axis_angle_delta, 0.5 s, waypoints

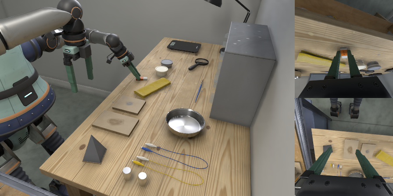R 410 13 1089, 0 0 -100, 0 100 0, 80. L 433 433 901, 50 20 -85, -37 93 0, 22. Camera 831 -493 1461, -28 77 -57, 93 36 2

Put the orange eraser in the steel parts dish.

left position: 0.2 -0.1 2.0; rotation: -0.60 -0.04 -0.80 0.1; gripper: 1.1
